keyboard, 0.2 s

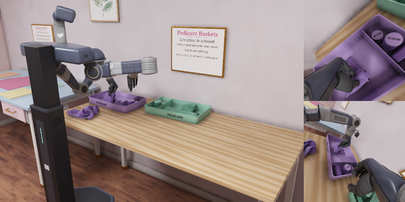R -162 538 1867, -3 99 17, -17 -17 97, 28, tips 15 25 125, 21 68 125, 4 69 125, -13 69 121, -28 71 109. L -343 664 2122, -27 88 -38, -59 -46 -66, 3, tips 15 -34 125, 17 -51 126, 3 -51 126, -13 -48 122, -28 -49 109. Base. Camera 751, -1 32 95, 100 2 0

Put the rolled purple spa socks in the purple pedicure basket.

L> d2 f8 w3 x3
